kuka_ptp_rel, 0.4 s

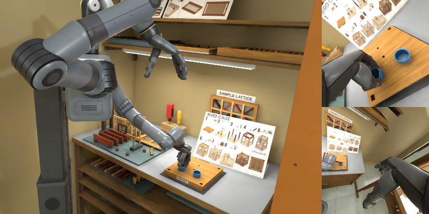R joints 98 139 -52 139 -58 82 -149, 301 -241 1441, 0 0 -100, 100 0 0, 96, tips 17 -13 122, 29 106 123, 6 107 125, -18 107 121. L joints 24 22 -60 85 3 -87 101, 512 99 885, -13 -3 -99, -76 -64 12, 31, tips 17 -23 123, 26 -70 125, 6 -70 124, -14 -43 56. Torso joints 857. Camera 94 -1093 1588, 22 93 -29, 98 -21 6

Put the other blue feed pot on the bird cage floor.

R: PTP_REL {A1 0.08, A2 0.17, A3 -0.11, A4 0.02, A5 0.05, A6 -0.02, A7 -0.15}
L: PTP_REL {A1 0.03, A2 -0.31, A3 -0.12, A4 -0.28, A5 -0.14, A6 -0.01, A7 0.13}
L: GRIP(16.2)
